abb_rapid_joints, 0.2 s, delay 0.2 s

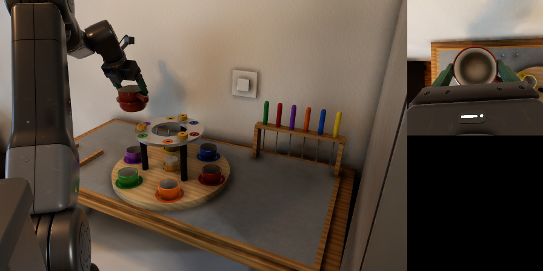R joints 3 45 60 -21 51 44, 760 -157 187, 40 -30 -87, -61 -80 0, 93. Torso joints 462. Base. Camera -337 -146 511, 88 -21 -42, -23 -97 -1
MoveAbsJ [2.7,45.4,59.6,-21.2,51.3,44.5], vmax, fine, tool0;
g_MoveTo 92.5;
Set_torso [462.1];
Set_base [0.0,0.0,0.0];

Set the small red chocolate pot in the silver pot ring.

MoveAbsJ [3.6,35.5,70.4,-27.5,56.9,61.7], vmax, fine, tool0;
g_MoveTo 82.6;
Set_base [0.1,0.1,0.0];
